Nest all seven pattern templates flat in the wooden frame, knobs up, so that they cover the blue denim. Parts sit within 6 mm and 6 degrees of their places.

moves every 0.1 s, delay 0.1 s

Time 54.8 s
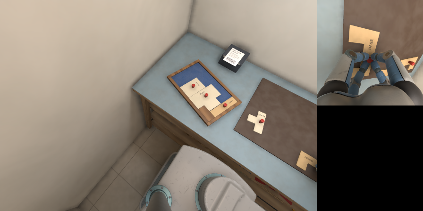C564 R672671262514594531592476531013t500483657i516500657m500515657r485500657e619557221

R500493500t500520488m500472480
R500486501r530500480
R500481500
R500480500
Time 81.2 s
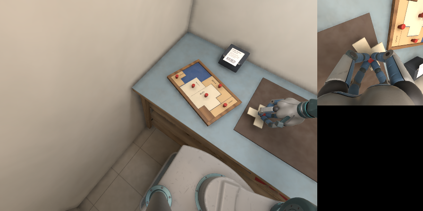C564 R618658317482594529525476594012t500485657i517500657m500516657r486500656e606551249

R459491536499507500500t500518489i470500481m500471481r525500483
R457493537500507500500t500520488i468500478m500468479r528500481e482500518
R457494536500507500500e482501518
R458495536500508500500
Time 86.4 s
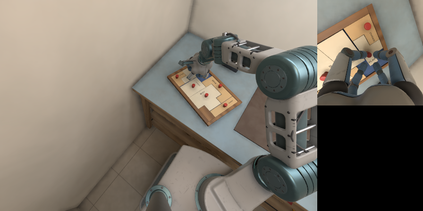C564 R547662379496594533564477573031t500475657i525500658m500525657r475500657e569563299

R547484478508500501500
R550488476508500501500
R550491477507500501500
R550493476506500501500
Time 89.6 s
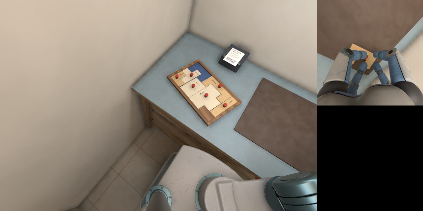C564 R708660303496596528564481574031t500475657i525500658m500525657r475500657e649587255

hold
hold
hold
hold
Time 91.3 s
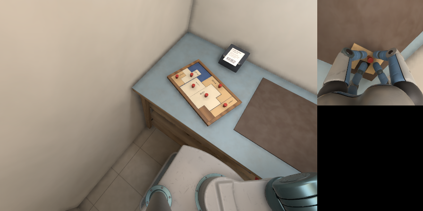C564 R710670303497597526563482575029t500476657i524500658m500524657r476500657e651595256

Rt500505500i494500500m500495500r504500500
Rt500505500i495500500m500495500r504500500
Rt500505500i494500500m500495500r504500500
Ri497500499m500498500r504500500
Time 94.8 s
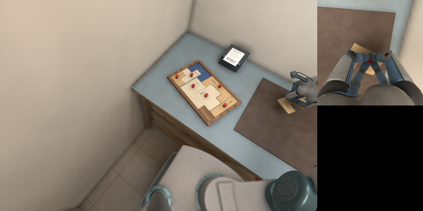C564 R654654337515597520598483508011t500485656i514500657m500515657r484500656e610555271

R451498529500519500500
R452499529500519500500
R452500529499519500500e475505526
R452500529499519500500
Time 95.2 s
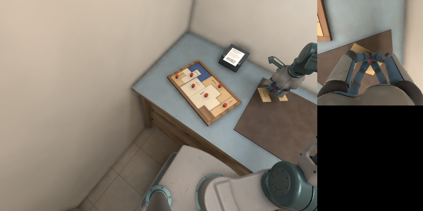C564 R634653349520597515597483481011t500485656i514500657m500515657r484500656e599554282

R452499528500519500500
R452500529500519500500
R452501530500519500500
R452502529500519500500
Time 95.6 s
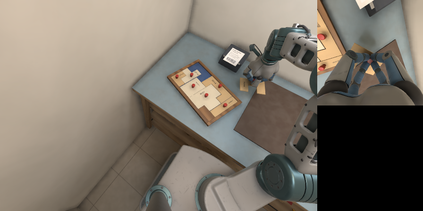C564 R614653361523597508587483455011t500485656i514500657m500515657r484500656e588557294

R452502529500518500500t500519489m501469479
R452502529500518500500
R452503529501519500500
R453505528501519500500
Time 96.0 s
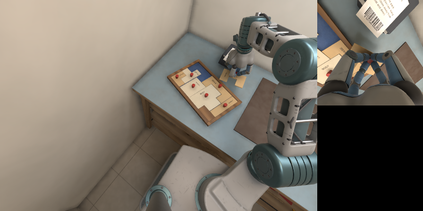C564 R593654373524597501572483433011t500485656i514500657m500515657r484500656e576562308

R453506528500518500500
R455507527500517500500
R459509525500516500500
R466511520501514500500
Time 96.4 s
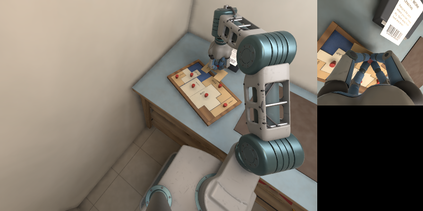C564 R574656385523597495551484416011t500485656i514500657m500515657r484500656e562571322

R473514516501511500500
R482516511500507500500
R492517506500503500500
R498513502t500517491i471500481m501472482r526500483
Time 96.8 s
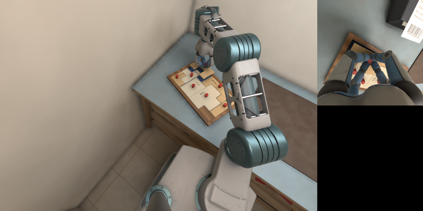C564 R562661392522597491536484408011t500485656i514500657m500515657r484500656e551580331

R501506500t500514493i475500485m501476486r522500486
Rt500513494i477500486m501478487r521500487
Rm501478487
Rm501478487
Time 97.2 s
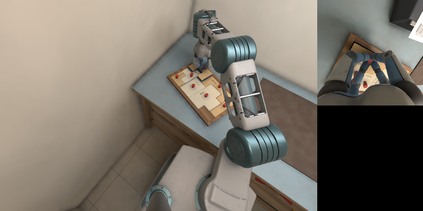C564 R561665393522597491536484408012t500485657i515500657m500516657r484500656e551583332

R500500500501500500500m501478487
R500503500502500500500m501478487e505504496
R500506500502500501500m501478487
R501506500m501478487
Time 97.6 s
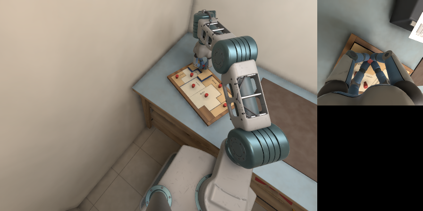C564 R561665393522597493536485408012t500485657i515500657m500516657r484500656e552583331

R500503500t500514492i475500484m501476486r523500486
R500503500t500513493i476500486m501478487r521500487
R500504499m501478487
R501504500m501478487
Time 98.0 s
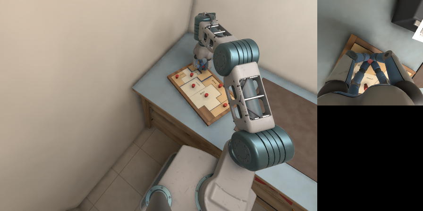C564 R561667393521598494536486408012t500485657i515500657m500516657r484500656e554584330

R500504500m501478487
Rm502478487
Rm502478487
Rm502478487
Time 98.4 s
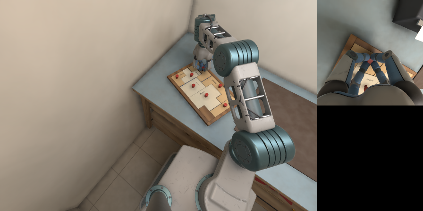C564 R561669393521598494536486408013t500484657i516500658m500516657r484500657e554585330

Rm502478487
Rm502478487
Rt500507496i487500493m501488494r511500494
Rt500500499i501500500m500499500r501500500
Rt500498500i502500500m500502500r498500500
Rt500496500i504500500m500504500r496500500
Rt500492500i508500499m500508499r492500499
Rt500492500i508500499m500508499r491500500
Rt500495501i506500500m500505500r496500501
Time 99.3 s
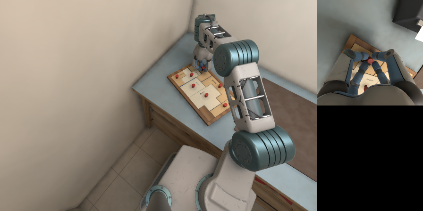C564 R561669393521598493536486408027t500477657i522500657m500523657r477500656e554585330

Ri502500500r499500501
R500494500
R500483500
R501473499500496499500
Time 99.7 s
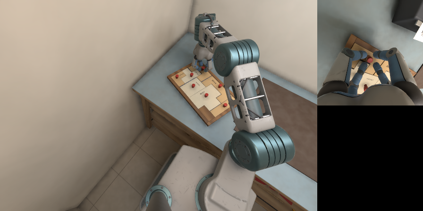C564 R561667393521598494536486408031t500475658i525500657m500525657r475500657e554584330

R504468497499490497500
R505470496499485496500
R506476496498483495500
R508481495498482494500
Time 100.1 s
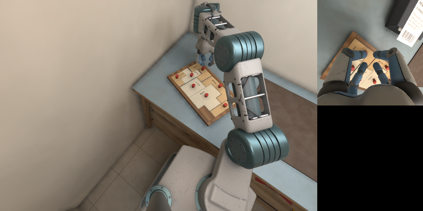C564 R563653392526596497552483416031t500475658i525500657m500525657r476500657e551574328

R507485496499481493500
R507487495499481493500
R507489495499481494500
R507490495500481494500
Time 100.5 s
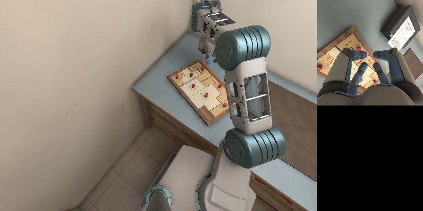C564 R566648391534594503569477431031t500475658i525500657m500525657r476500657e549569324

R508490495501481494500
R508491495501481494500
R507492495501482494500
R507493495502482495500
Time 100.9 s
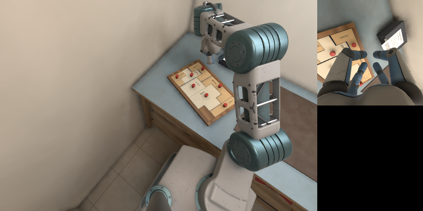C564 R570644389540591514583471453031t500475658i525500657m500525657r476500657e552563317

R508493495502481495500
R509493495502481495500
R508494495502481495500
R507494495503482496500
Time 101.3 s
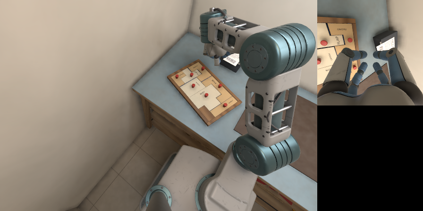C564 R573641387541587528591465476031t500475658i525500657m500525657r476500657e556557308

R507495495503483496500
R507496496503484496500
R506497496503486497500
R504498497502491499500
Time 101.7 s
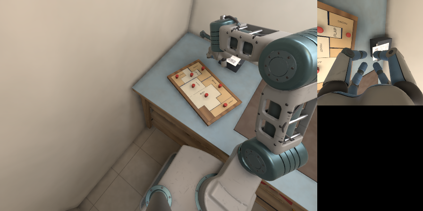C564 R576639386537583542592460497031t500475658i525500657m500525657r476500657e562552299

R502499499501496500500
R500500500
R500500500
hold
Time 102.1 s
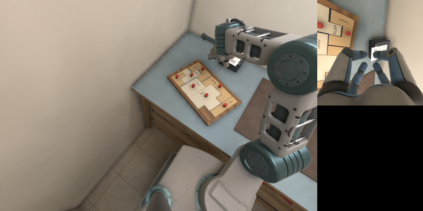C564 R576638385535582545591460502031t500475658i525500657m500525657r476500657e565551296

hold
hold
hold
hold
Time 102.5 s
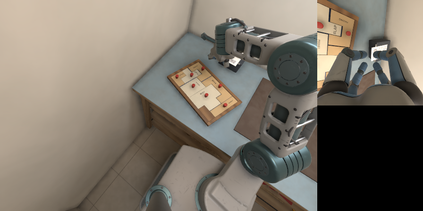C564 R576638385535582545592460502031t500475658i525500657m500525657r476500657e565551296

hold
hold
hold
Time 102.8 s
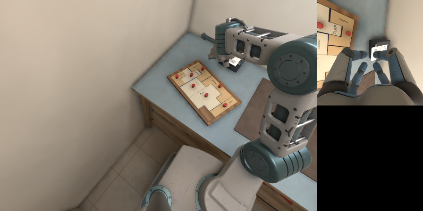C564 R576638385535582545592460502031t500475658i525500657m500525657r476500657e565551296

hold
hold
hold
hold
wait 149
done
